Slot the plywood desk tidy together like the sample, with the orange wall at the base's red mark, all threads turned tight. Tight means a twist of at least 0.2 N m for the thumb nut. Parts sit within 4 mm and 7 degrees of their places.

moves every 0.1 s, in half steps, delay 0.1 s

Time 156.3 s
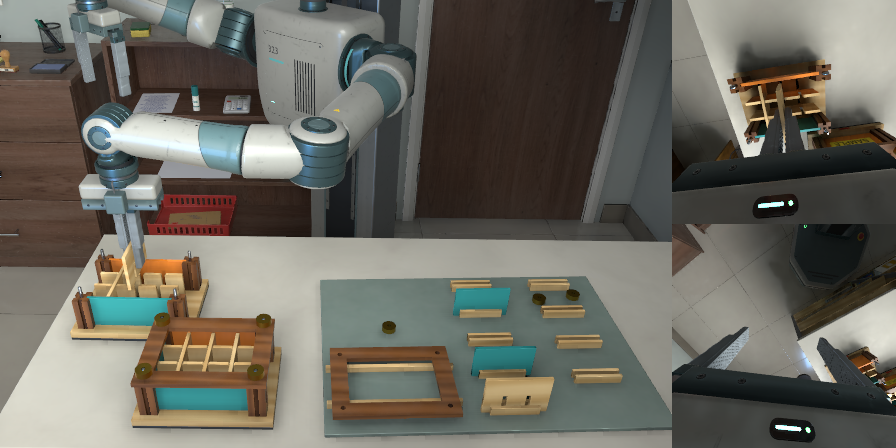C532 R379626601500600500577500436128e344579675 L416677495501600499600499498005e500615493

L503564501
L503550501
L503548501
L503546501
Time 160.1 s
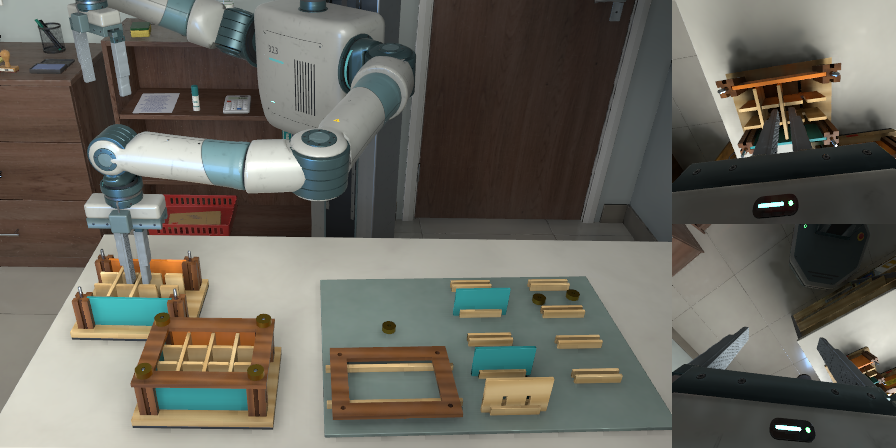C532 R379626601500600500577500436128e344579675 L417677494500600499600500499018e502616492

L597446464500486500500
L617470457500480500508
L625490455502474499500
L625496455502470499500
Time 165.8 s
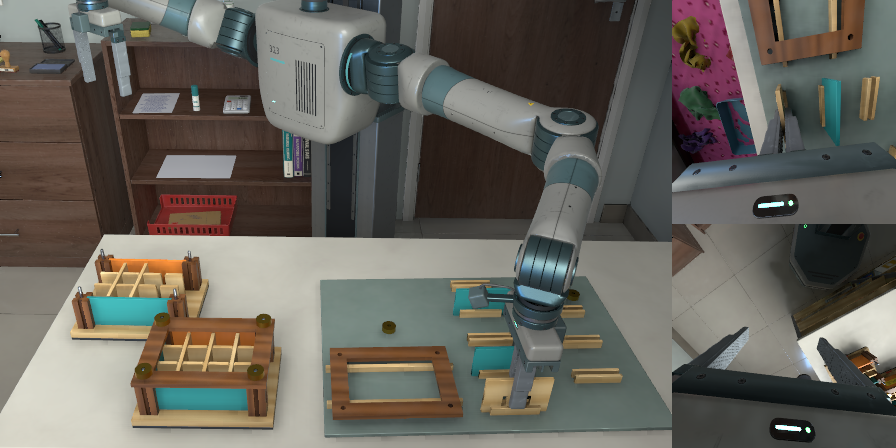C532 R379626600500600500577500436128e344579675 L580694432500600500497500600005e608616512

hold
hold
L501470502
L501440502
L501404502
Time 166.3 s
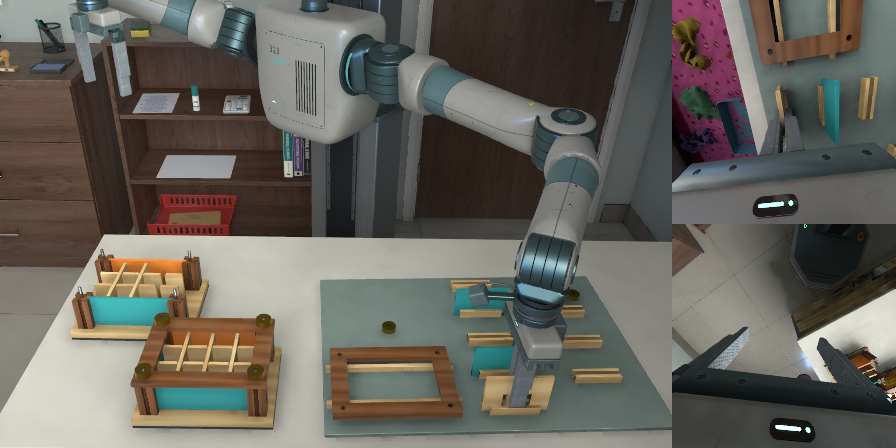C532 R379626600500600500577500436128e344579675 L580690432500600501497499600005e608615512

L499382503
L499368503
L496366505
L473382514
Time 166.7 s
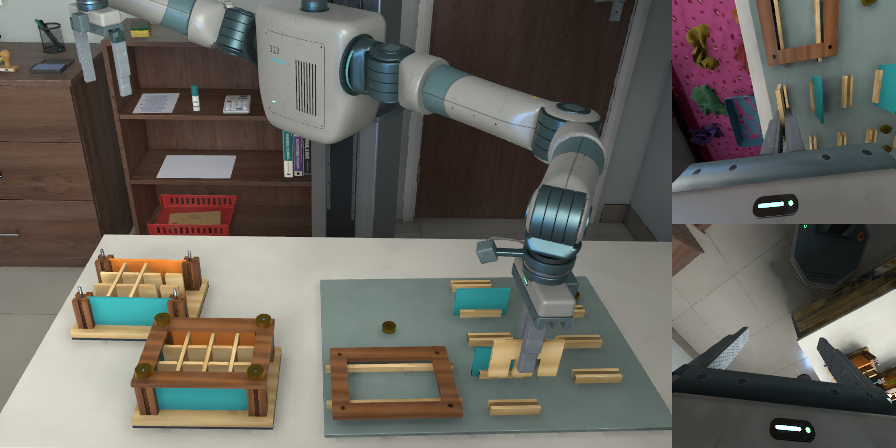C532 R379626600500600500577500436128e344579675 L579666432500600500497500600005e608612512

L446406523500504500500
L414442536499512498500
L393474547500522500500
L380492552502528499500
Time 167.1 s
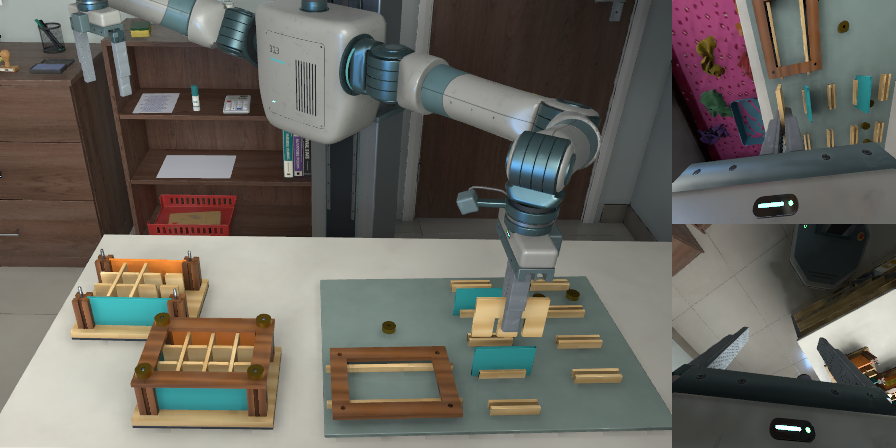C532 R379626600500600500577500436128e344579675 L564656438501600499506501600005e606610510

L375498553503532501500
L373500554501536502500e467496476
L373500554501538502500e462496472
L373500554501540502500e455494469
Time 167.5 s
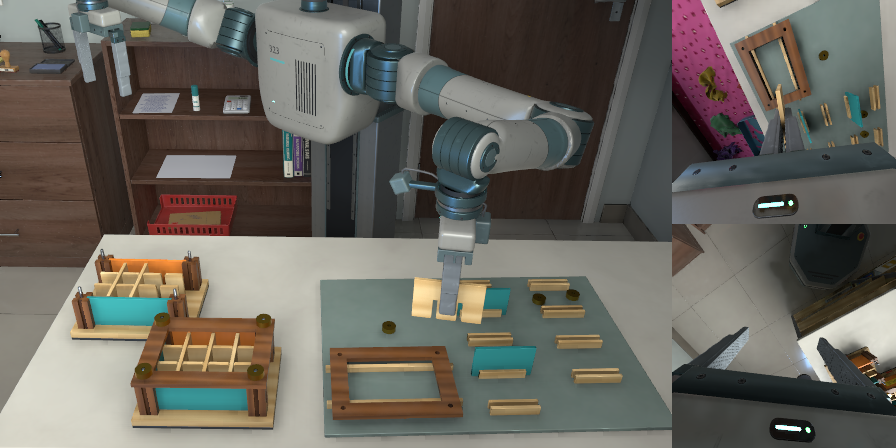C532 R379626600500600500577500436128e344579675 L545656446501600500525500597005e601610506

L375498553501540502500
L375498553501542502500
L375498553501542502500
L375500553501544502500
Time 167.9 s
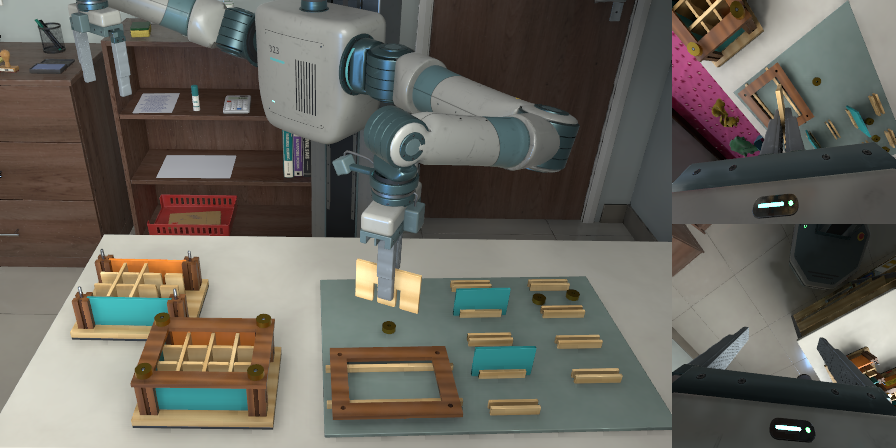C532 R379626600500600500577500436128e344579675 L520657456501600500551500586005e592610500

L375500553500544500500
L373498554500544500500
L373498554500544500500e409494462
L375498553501544502500e406490466
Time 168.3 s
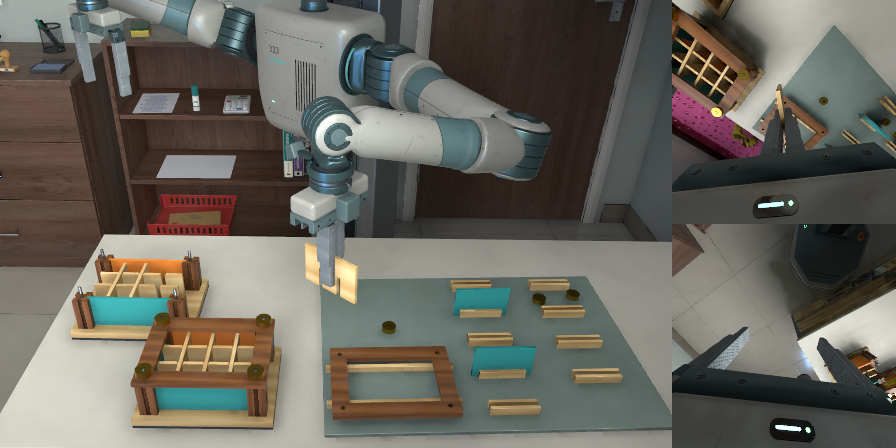C532 R379626600500600500577500436128e344579675 L500657464501600500570500571005e577610493

L377498552501544502500e401494469
L378498553501544502500e395498470
L375498553500544500500e386500474
L375498553500544500500e384494479
